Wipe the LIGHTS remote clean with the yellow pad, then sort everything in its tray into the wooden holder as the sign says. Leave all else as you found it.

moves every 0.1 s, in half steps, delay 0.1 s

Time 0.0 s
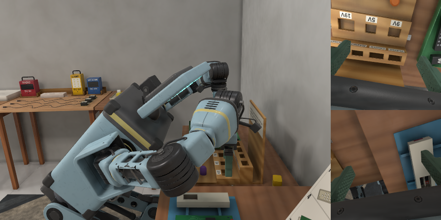C518 R546617452499600500485500401110e502583393 L556607548500600499515501599110e537578619

hold
R500494500e506510501 L498494500e508510497
R498478500e516518504 L498478500e515514490
R498462500e521516509 L498462500500500498500e518510484
R498450500500500498500e519504512 L498450500e514498482
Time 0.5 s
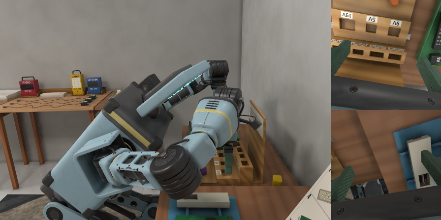C518 R546612452500600500485500401110e505586394 L555602548501600499515501599110e539580617

R498456502e511494511 L500456500e506486487
R500470500e507488509 L500468500e501480494
R502470500e501480508 L500470500e494472499
R500466500e497468508 L500466500e492464499
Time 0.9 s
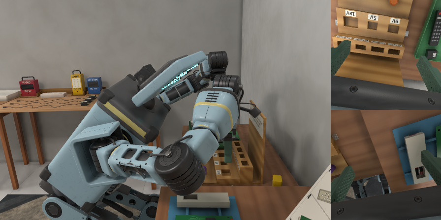C518 R546603452500600501485501401110e506583396 L555593548501600499515501599110e539575615

R500466500500500502500e493464505 L502466500e492464499
R502476500e492466503 L504478500e492468501
R504494499 L504494500500500502500
L502502500
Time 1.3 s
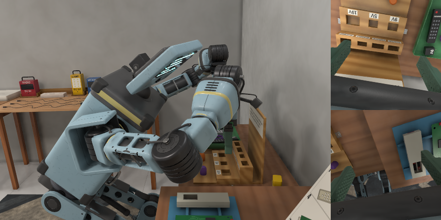C518 R546598452500600500485500401110e505577397 L556588548500600499515501599110e538569615

hold
hold
hold
hold
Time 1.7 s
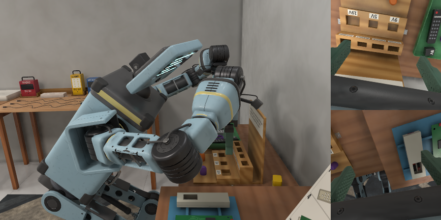C518 R546598452500600500485500401110e505577397 L556589548500600499515501599110e538569615

B500502502
B500506505
R500500502 B501511509
B501515513
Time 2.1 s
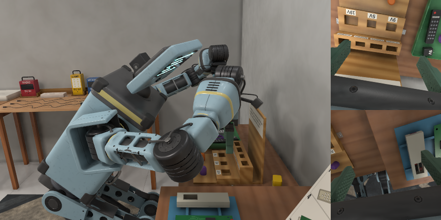C518 R547598456500600501487501401110e507577400 L556588552500600499514501599110e537569619

B501519517
B501523520
B502526522
B502529525
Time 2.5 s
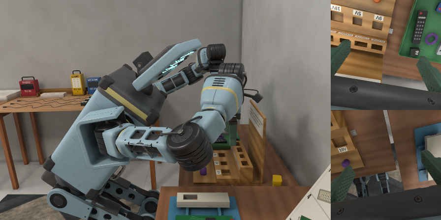C518 R553598473500600500493500400110e516577415 L556588569500600499508501600110e533569634

B502531527
B501533529
B501535530
B502537532
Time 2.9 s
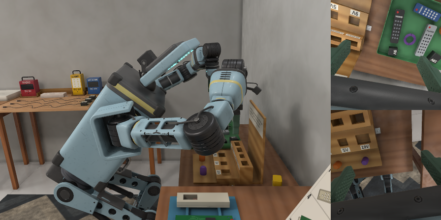C518 R559598498499600500501500400110e528577437 L554588594500600499499501600110e525569658

B502537532
B502537532
B502536532
B501535531
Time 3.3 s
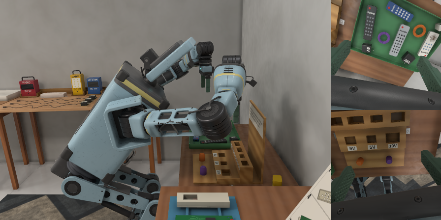C518 R564598528499600500511500401110e539577464 L549588623500600499489501599110e514569683

B501534529
B502532528
B502530526
B501527523
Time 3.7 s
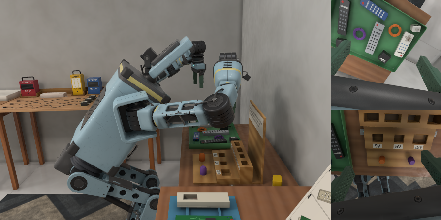C518 R566598554499600500520500402110e546577488 L542589647500600499480501598110e502569704

B501524520
B501520518
B501516514
B501512510
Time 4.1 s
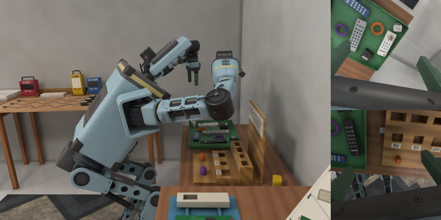C518 R565598571499600500525500403110e549577504 L536589662500600499475501597110e494569717

B501507507
hold
hold
hold
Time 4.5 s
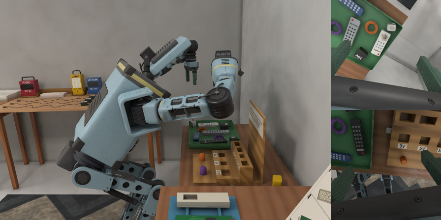C518 R565598574499600500527500404110e550577507 L535588665500600499474501596110e492569719

hold
hold
B502501498
B511507491
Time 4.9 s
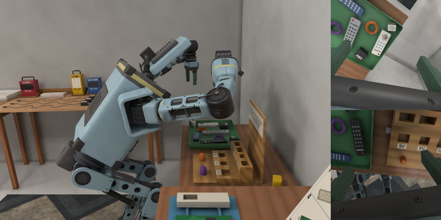C518 R565598574500600500526500404110e550577507 L536588665501600499474501597110e492569719

B523515482
B533522475
B536524473
B532520476
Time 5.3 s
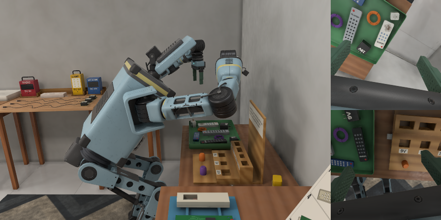C518 R574598576499600500520500402110e554577510 L551589669500600499480501598110e511569726

B521513484
hold
hold
hold
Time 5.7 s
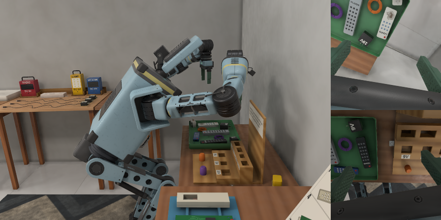C518 R578598576499600500517500401110e556577511 L557588670500600499483501599110e519569728

hold
hold
hold
hold
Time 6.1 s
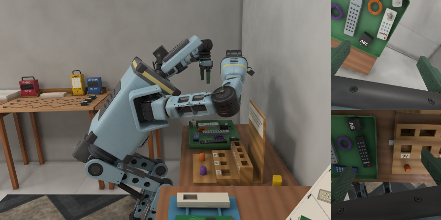C518 R578598576499600500517500401110e556577511 L557588670500600499483501599110e519569728

R487514478504496499460e484504468 L502512500500520500460e493494505
R473532454506492497460e466516435 L506524501500540502460e485486510
R464544435508488497460e450532415 L508532499500556502460e485484508
R457550424511484495463e433540405 L510538501500568502460e491496507
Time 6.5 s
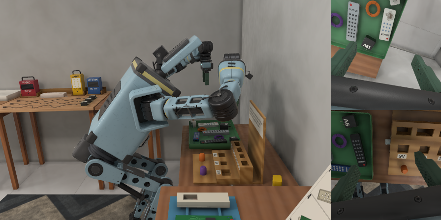C518 R573604568501600505523504403076e549581499 L558593670500600499510501599076e517567729

R456552416513484496500e412538396 L510544503500574502460e499514508
R456552412515484494500 L512546501498578502460e497512508
R463544407515482494500 L512546501498578502473e499514506
R470534400515482492500 L510544501498578504500e508526503
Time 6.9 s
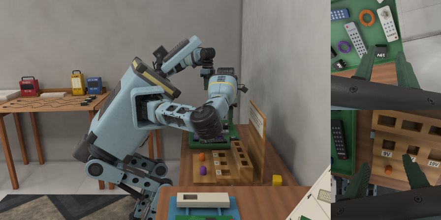C518 R563615548505599516536513408053e526588477 L561603671498600499563502577020e517569731

R479524393517482490500 L510546501497578506500
R485518389520480488500 L510544501495578505500e509516495
R490516388520480488500 L510544501495578507500e504510499
R492514386520482488500 L510544501495578507500e511518493
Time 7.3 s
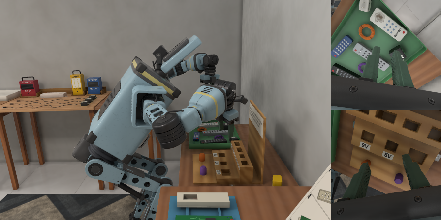C518 R560620524510594531550523416053e493587465 L563613671493600499596507528021e518574730

R495516391518480486500 L510546501493578509500e513528494
R502520400516480484500e434498500 L510544501491578509500e513530494
R522528416514478484500e478510501 L510546503489578511500e513532492
R546536435510474481500 L510544501486576512500e516528488
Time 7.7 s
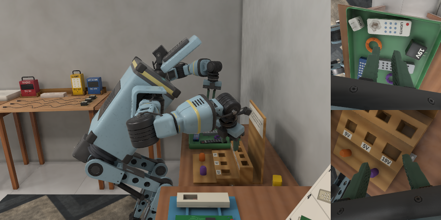C518 R561624502514588546564527428053e478586465 L565623671485599499594514469021e522581729

R570546456506470481500 L508544501486576516500e516516484
R588552471503470478500 L506544503484576516500e514510486
R599558480503468476500 L508544503480574518500e516522484
R601558484501468476500 L508542501477572519500e521520476
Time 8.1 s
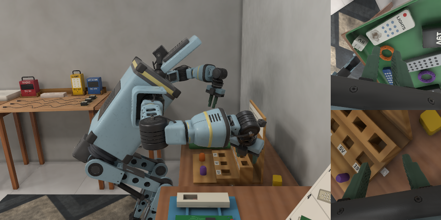C518 R579635494517583553583518447053e493589465 L567633672472596499559516421021e525585725

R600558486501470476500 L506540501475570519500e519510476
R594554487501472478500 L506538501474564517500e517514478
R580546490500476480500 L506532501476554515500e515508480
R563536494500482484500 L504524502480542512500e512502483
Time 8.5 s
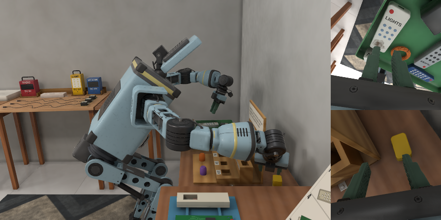C518 R599647490518579558594504465053e513593470 L568642672458591498514505401021e529588720

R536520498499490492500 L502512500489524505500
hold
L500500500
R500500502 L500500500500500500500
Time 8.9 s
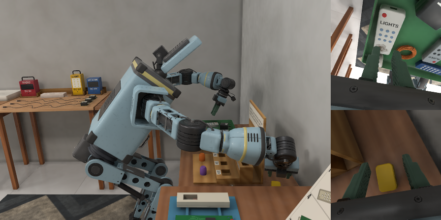C518 R603649490519579559595500469053e519595473 L568643672456590499503500400021e530588719

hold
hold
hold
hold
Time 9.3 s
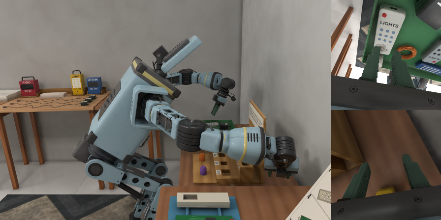C518 R603650490519579559595500469053e519595473 L568643672456590499503500400021e530588719

R492500483 L500516500500500500497
R482500466 L502532500
R476502453 L502542500
R473502444500498498500 L502544500
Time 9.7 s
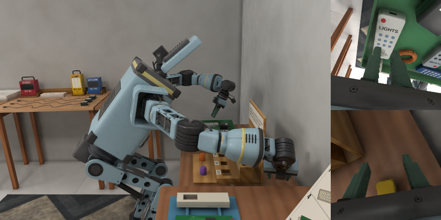C518 R600650484519579558595500469053e517594472 L569649672456590499503500400018e530591718

R469500440 L502542500
R469500442 L502536498
R474502450 L502522500
R481502461
